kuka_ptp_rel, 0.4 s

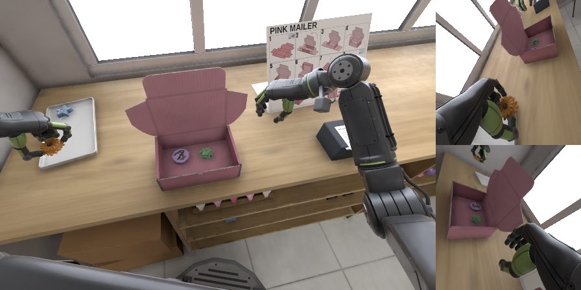R joints 47 18 -24 87 64 -87 -34, 542 -76 945, 5 13 -99, 35 93 14, 34, tips 15 23 124, 21 72 125, 4 71 125, -12 71 122, -28 74 109. L joints 41 109 -61 106 130 -40 -55, 347 480 939, 2 1 -100, -82 57 -1, 31, tips 16 -16 109, 16 -78 110, 6 -44 63, -10 -43 57, -22 -42 51. Torso joints 412. Base. Head 8 53. Camera 95 13 1373, 60 8 -80, 14 -99 0

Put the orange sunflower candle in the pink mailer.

R: PTP_REL {A1 0.10, A2 -0.10, A3 -0.07, A4 -0.29, A5 -0.04, A6 0.05, A7 -0.10}
R: GRIP(34.1)
L: PTP_REL {A1 -0.59, A2 2.44, A3 2.60, A4 13.61, A5 -3.67, A6 0.73, A7 2.45}
L: GRIP(15.3)
